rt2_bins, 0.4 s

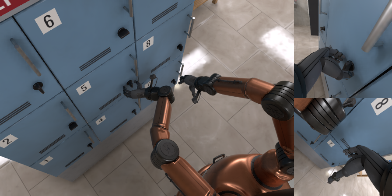R 535 -120 963, 0 0 -100, 100 0 0, 81, tips 13 -10 103, 18 89 104, 3 90 105, -11 90 102. L 748 68 927, 88 -17 -45, -15 -98 8, 47, tips 13 -10 104, 18 -70 105, 3 -69 105, -10 -71 102. Camera 237 374 2059, 32 -26 -91, -64 -77 -1

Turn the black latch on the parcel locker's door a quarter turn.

0 128 128 128 128 128 128 0 128 128 128 128 128 128 128 128 128 128 128 128 126 126 128 128 128 128 125 129 123 128 128 132 128 128 132 128 128 132 128
